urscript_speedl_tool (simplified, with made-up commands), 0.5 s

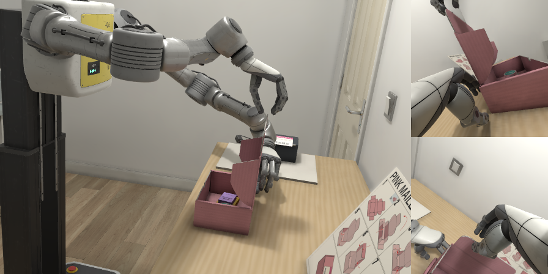R 196 259 1148, 13 99 -3, 98 -14 -17, 18, tips 16 33 134, 24 67 135, 7 68 135, -12 68 131. L 215 518 1198, -14 84 -53, -20 50 84, 50, tips 13 -18 134, 26 -84 135, 7 -84 135, -11 -44 71. Base. Camera 559, 3 30 95, 100 -9 0

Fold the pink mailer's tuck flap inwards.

right: speedl(in_tool([0.000, -0.003, 0.021, 0.00, 0.00, 0.00]), a=5)
right: rq_move(211)
right: set_thumb([0.000, 0.000, 0.000])
right: set_index([0.000, 0.000, 0.000])
right: set_middle([0.000, 0.000, 0.000])
right: set_ring([0.000, 0.000, 0.000])
left: speedl(in_tool([0.016, 0.005, 0.001, 0.00, 0.00, 0.00]), a=5)
left: rq_move(132)
left: set_thumb([0.000, 0.000, 0.000])
left: set_index([0.000, 0.000, 0.000])
left: set_middle([0.000, 0.000, 0.000])
left: set_ring([0.000, 0.000, 0.000])
set_base([0.000, 0.000, 0.000])
